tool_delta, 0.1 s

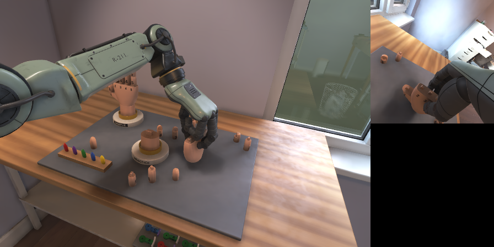R 49 346 496, 0 100 0, 85 0 -53, 22, tips 19 34 148, 30 75 150, 8 75 150, -14 49 72. Base. Camera 1206, 3 52 85, 100 -6 0

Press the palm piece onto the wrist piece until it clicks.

R497489475500500472485t505538485i497479492m499480491r500501498
